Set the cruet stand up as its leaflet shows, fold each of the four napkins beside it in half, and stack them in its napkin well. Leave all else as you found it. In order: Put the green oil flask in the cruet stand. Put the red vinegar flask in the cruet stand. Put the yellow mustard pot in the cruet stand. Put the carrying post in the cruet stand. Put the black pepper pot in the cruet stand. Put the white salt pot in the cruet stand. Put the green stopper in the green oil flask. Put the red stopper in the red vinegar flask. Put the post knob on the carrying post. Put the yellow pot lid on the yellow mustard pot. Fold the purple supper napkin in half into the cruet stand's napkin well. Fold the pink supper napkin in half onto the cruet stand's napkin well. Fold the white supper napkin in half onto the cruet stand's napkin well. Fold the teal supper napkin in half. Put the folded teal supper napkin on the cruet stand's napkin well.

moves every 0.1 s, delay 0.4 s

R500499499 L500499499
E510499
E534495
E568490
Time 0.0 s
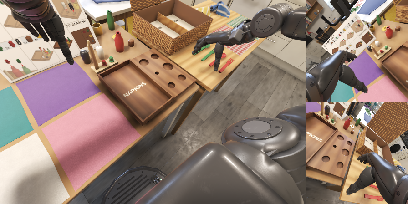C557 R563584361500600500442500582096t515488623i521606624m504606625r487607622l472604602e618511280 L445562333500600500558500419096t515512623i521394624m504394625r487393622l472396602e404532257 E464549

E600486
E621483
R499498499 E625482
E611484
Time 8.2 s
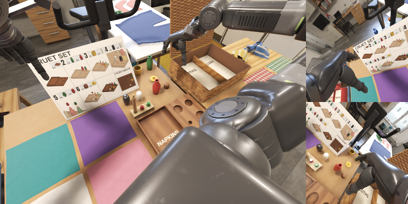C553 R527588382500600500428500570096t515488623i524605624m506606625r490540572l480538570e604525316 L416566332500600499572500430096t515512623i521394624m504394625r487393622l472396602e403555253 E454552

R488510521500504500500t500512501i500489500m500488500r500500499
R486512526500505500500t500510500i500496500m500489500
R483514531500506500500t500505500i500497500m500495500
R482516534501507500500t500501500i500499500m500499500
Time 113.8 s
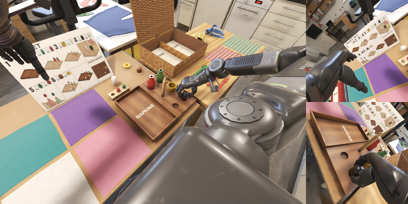C553 R549639368500600501402500520029t516525624i524570625m506569624r490543556l478542551e607542317 L416566332500600499572500430096t515512623i521394624m504394625r487393622l472396602e402555253 E454552

hold
hold
R500499499t501513497i499493499m500495499
Rt500505499i500498499m500498499
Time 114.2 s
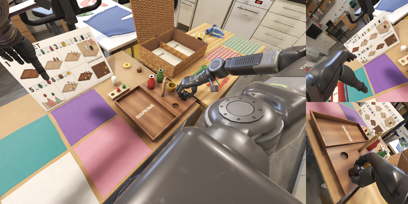C553 R549639368500600500402500520029t516525624i524570625m506570624r490543556l478542551e607542317 L416566332500600499572500430096t515512623i521394624m504394625r487393622l472396602e402555253 E454552

Rt500499500i500501500m500501500
Rt500499500i500501500m500501500
Rt500498500i500502500m500502500
Rt500498500i500502500m500502500
Rt500493500i500505500m500506500r500499501l500499501
Rt500492500i500506500m500507500r500497503
Rt499493500r500498506l501498505
Rr500499504l501499504
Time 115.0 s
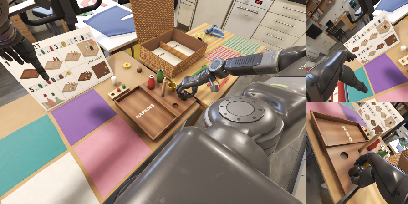C553 R549639368500600500402500520034t516523624i524572625m506572625r490543556l478542551e607542317 L416566332500600499572500430096t515512623i521394624m504394625r487393622l472396602e402555253 E454552

Rr500500503l501498504
Ri499501500r500500502l501498503
Rr500500502l500499503
Rr500500502l500500502
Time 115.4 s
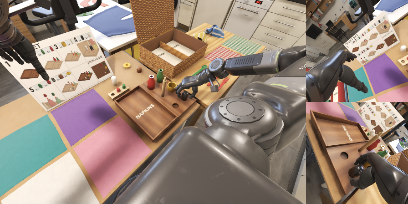C553 R549639368500600500402500520048t515515624i524578625m506579625r490540560l478540554e607542317 L416566332500600499572500430096t515512623i521394624m504394625r487393622l472396602e402555253 E454552

Rr500500502
Rr500500502l500501501
Rr500500502
R499497499t500497500i500503500m501503500
R500490499
R500481499
R500471499
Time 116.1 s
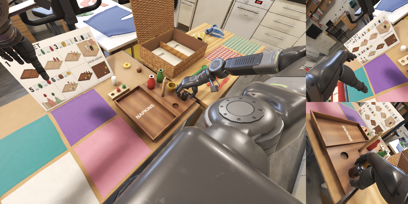C553 R549639368500600500402500520050t515514624i523579625m506579625r490540565l478539559e607542317 L416566332500600499572500430096t515512623i521394624m504394625r487393622l472396602e402555253 E454552

R500464499
R500458499
R500454499
R500452499
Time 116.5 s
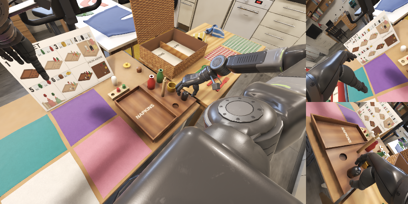C553 R549634368500600500402500520055t515512624i523582625m507582625r490540566l478539559e608540315 L416566332500600499572500430096t515512623i521394624m504394625r487393622l472396602e402555253 E454552

R500452500
R498455500
R493461501499501500500
R479474505499504501500
